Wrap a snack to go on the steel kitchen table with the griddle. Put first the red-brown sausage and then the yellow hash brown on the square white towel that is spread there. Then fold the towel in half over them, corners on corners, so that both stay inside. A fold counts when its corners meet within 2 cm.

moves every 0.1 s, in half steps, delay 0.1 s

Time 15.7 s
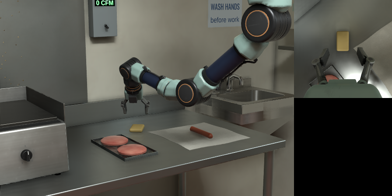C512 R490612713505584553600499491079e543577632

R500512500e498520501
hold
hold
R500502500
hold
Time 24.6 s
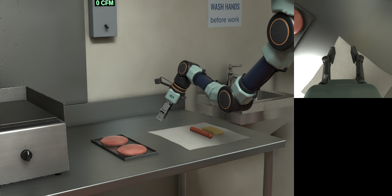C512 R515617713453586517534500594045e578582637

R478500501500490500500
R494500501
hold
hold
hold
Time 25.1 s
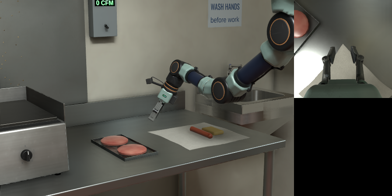C512 R509617713451586513526500597045e574576640

R500518500500500496500
R498536501500500491500
R498544501500500491500
R498544501498500492500
R499538498
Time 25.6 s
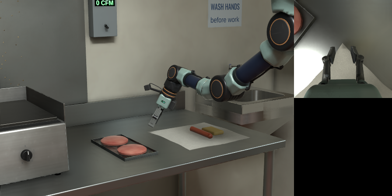C512 R508626713457590511526500597045e572573641

R500530500
R502518499502500499500
hold
hold
hold
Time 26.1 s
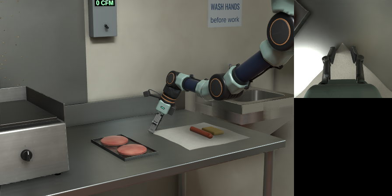C512 R508630713458590512526500597045e572573641

hold
R500502500
hold
R500502500
R500502500
R500504500
hold
R500500500
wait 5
R500500500500500500491
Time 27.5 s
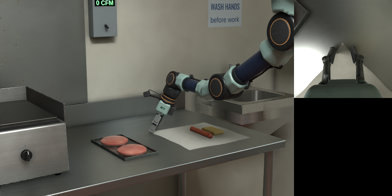C512 R508631713458590512526500597045e572573641

R500500500500500500490
R502502499500500500490
R504502500500500500490
R504502500500500500490
R502504499500500500490
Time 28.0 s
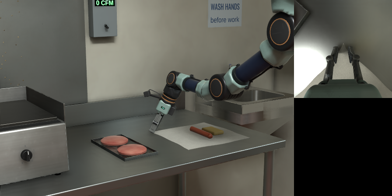C512 R509630713457590512526500597025e573574641

R502504499500500500490
R503504498500500500490
R503504498500500500493
R503504498499500498495
hold
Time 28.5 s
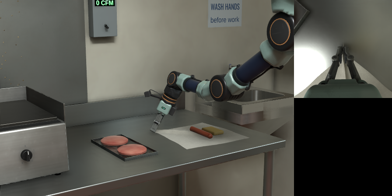C512 R509631713457590511526500597002e573574641

R502502499500500500500
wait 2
R502502499
hold
R502500499
R511484503498500504500
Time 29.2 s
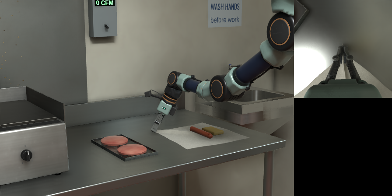C512 R510631713457590511526500597002e573575640

R521462509498500508500
R531440514496500514500
R539428517494500517500
R551428521492502518500
R559432526490502519500
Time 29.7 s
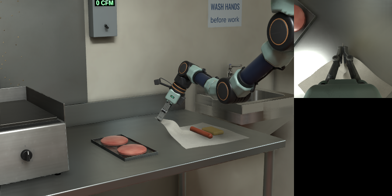C512 R519615717446584509526507596002e581577642

R565442534489504520500
R571454540487506521500
R576466540486510520500
R580474544485516518500
R577494541483526514500
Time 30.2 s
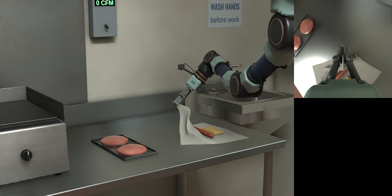C512 R540603727432573505532524592002e594572650

R571510540483538510500
R565524537483544507500
R557528535486544503500
R547532531487544501500
R542536529487548501500
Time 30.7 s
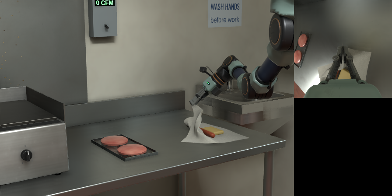C512 R557609737433571521562539568002e603576649

R532536523488546500500
R526538522488546500500
R523542519490548499500
R518542520491546496500
R514542517489546497500
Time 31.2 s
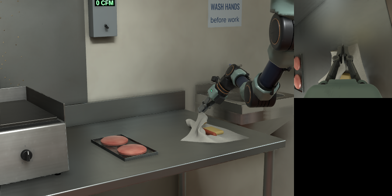C512 R564620743446575540584544531002e603582644

R514538517491546496500
R513534511493538495500
R507524508494526497500
R503512505497514499500
hold
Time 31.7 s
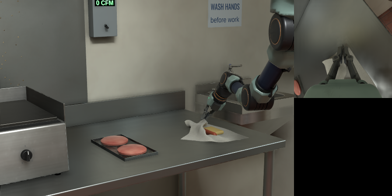C512 R567627746460578548590544502002e601583642

hold
R498498501
hold
hold
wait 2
R500500500500500500536
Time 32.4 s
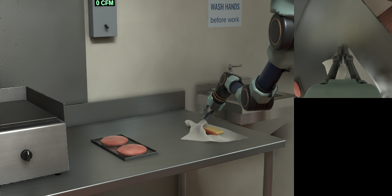C512 R567627746461578548590544501002e600584642

hold
hold
hold
hold
hold
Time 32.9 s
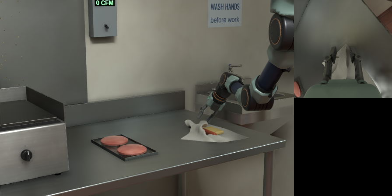C512 R567627746461578548590544501039e600584642

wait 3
R500496500
R500482500e500482500
R500468500e500466500
R501464502e500460500
R500474500e500470500
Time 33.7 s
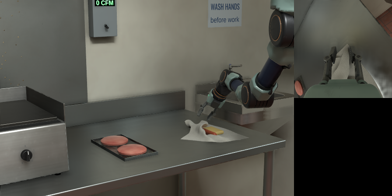C512 R567622746461578548590544501038e601578642

hold
hold
hold
R500498500
hold
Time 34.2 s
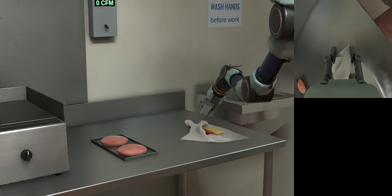C512 R567620746461578548590544501039e600576642

R500496500
R499478494500494496500
R497460486498486488515
R488460470493474476500
R481468455487460466500
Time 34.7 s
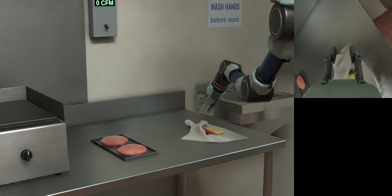C512 R566613742464583543593535510044e599575642

R479480447486454460500
R482488448486452460500
R481492446485452458500
R481492446485452458500
R478494446488452459500
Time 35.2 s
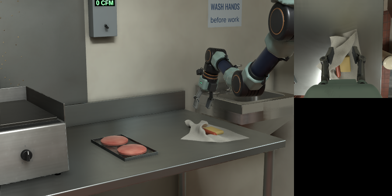C512 R561609728485597520587504549053e590570645

R481496446488452459500
R481498446487452457500
R479500447491452457500
R477504444498452460500
R478508441505450460500
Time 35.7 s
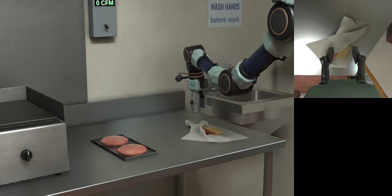C512 R556609715513598512558482580053e581570642

R479514443508450461500
R478516441507450459500
R478518441504450459500
R479518443500452456500
R481518446497456454500
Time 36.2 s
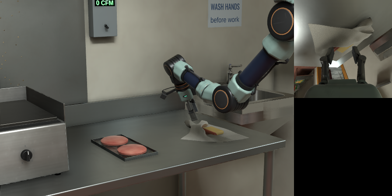C512 R550613698541586531500466594054e573582623

R481514451493460456500
R484512461494468465500
R490508474495478475500
R495506487497488486500
hold
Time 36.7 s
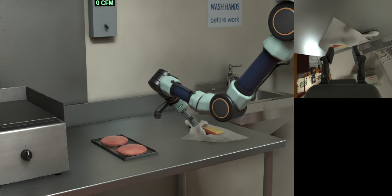C512 R546616689555574540467476591053e570585615

hold
R500498500500500500500
hold
R500500500
R500504500
R501514502494500494500
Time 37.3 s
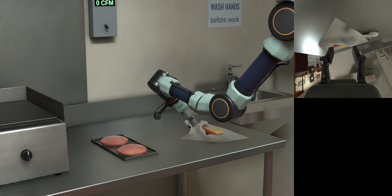C512 R546616689555573540466476591053e569585615

R499524503489502488500
R498528504486502483500
R498530504482502480500
R497534502483502482500
R498536504487500485500
